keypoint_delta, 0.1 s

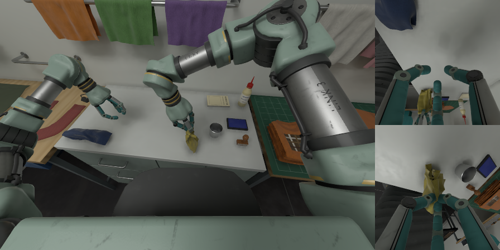R 9 413 308, 36 93 -4, 93 -37 -9, 0, tips 0 -11 147, 6 4 146, -5 4 146. L -332 445 422, 38 92 -4, -37 19 91, 32, tips 0 24 147, 21 -12 147, -21 -12 147. Base. Head 0 52. Camera 973, 0 79 62, 100 0 0

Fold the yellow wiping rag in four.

R487511500486506503505500502t500517491i480487485m520488485 L501500500497500504501499496t500500500i500501500m500501500 B500500500
